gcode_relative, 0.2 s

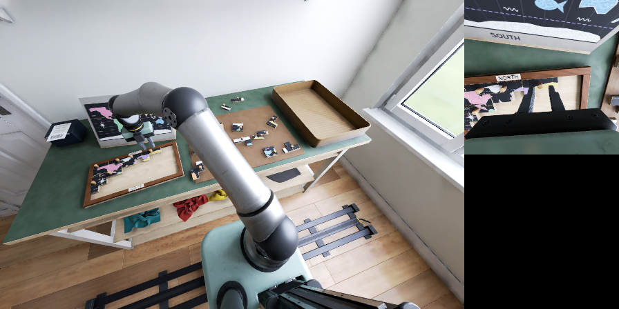R 570 368 63, 0 1 -100, 7 -100 0, 28. Base. Camera 3 128 631, 57 -18 -80, -30 -95 0

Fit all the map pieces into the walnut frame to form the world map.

G91 G1 X2.1 Y-29.6 Z9.3 A0.0 B-0.1 C6.5 S28.4
